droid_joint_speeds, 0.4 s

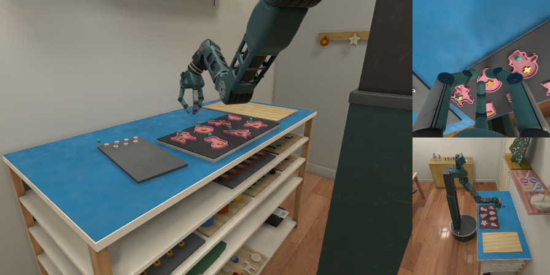R joints 31 39 82 34 -97 132, 556 -219 869, 0 0 -100, -88 -47 0, 19, tips 0 -18 152, 16 9 153, -15 9 152. Torso joints 602. Base. Camera -139 509 1115, 61 -71 -34, -76 -65 -1

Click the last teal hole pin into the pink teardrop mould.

[-0.60, -0.09, 0.19, -0.32, 0.18, 0.54, 0.87, 0.000, 0.000, 0.000, 0.000, 0.000, 0.000, 0.000, 0.000, 0.000, 0.000, 0.000, 0.000, 0.000]
